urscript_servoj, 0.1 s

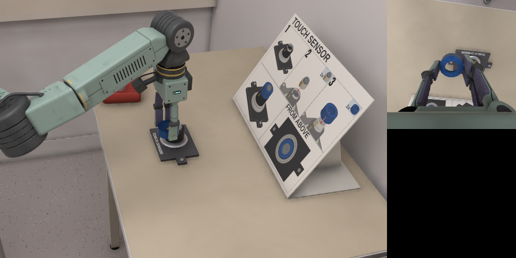R joints 58 106 -70 95 -71 107 -163, 710 -66 123, 0 0 -100, -43 90 0, 48. Torso joints 572. Base. Camera 784 -1052 874, -1 79 -61, 100 6 6
servoj([1.0071, 1.8494, -1.2303, 1.6504, -1.2472, 1.8736, -2.8483])
rq_move(153)
set_torso([0.572])
set_base([0.000, 0.000, 0.0000])

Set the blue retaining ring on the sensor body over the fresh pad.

servoj([0.8982, 1.8634, -1.2405, 1.6435, -1.2369, 1.8633, -2.8149])
rq_move(173)
set_base([0.000, 0.000, -0.0001])
